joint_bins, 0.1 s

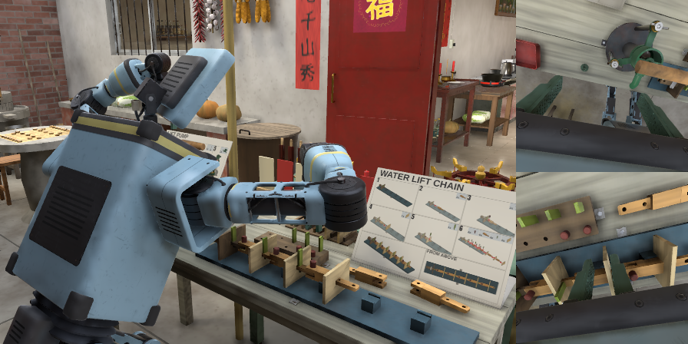R joints 139 74 -98 124 98 -94 50, 414 -350 133, 0 0 -100, -1 -100 0, 25. L joints 161 54 -85 108 -54 115 -116, 389 270 367, 0 0 -100, 0 -100 0, 110. Torso joints 319. Base. Camera -585 -997 648, 73 62 -29, 64 -76 -2

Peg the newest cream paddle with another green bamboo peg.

125 113 130 122 128 131 137 66 128 128 128 128 128 128 128 255 128 128 128 128
